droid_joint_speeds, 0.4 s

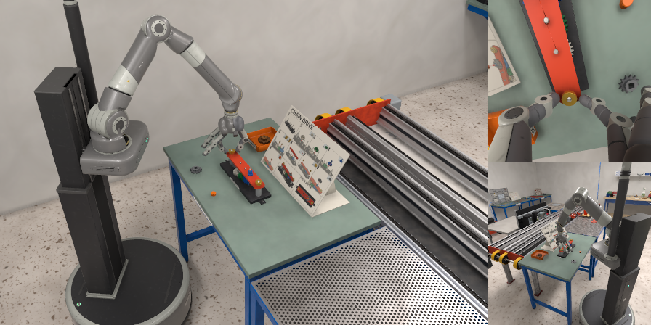R joints -60 41 -36 111 25 47 154, 495 258 98, 0 0 -100, -97 -25 0, 35, tips 0 -30 176, 30 122 159, 0 28 178, -30 120 160. Torso joints 797. Base. Camera 704 -1501 1352, -7 80 -60, 100 9 0

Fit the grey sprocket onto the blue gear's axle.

[-0.03, -0.05, -0.04, 0.01, -0.06, 0.05, 0.02, 0.77, 0.000, 0.000, 0.000, 0.000, 0.002, -0.002, 0.000, 0.000, 0.000, 0.000, 0.003, -0.001, 0.000, 0.000, 0.000, 0.000]
